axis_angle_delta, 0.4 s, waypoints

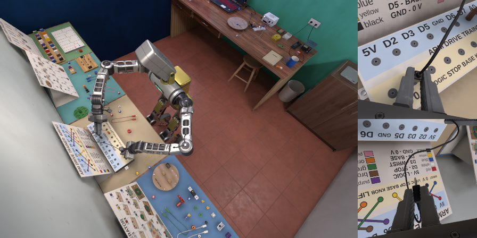R 605 22 233, 49 59 -64, -55 78 30, 11. L 554 173 89, 51 -45 -73, -66 -75 1, 11. Base. Camera 517 623 1245, -34 -32 -88, -78 62 8

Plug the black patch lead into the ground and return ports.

right position: 1.1 1.9 -11.3; rotation: -0.71 -0.58 0.40 18.3; gripper: 0.0
left position: 0.0 0.0 0.0; rotation: 0.26 -0.03 -0.96 0.7; gripper: 0.0
base: 0.0 0.0 0.0
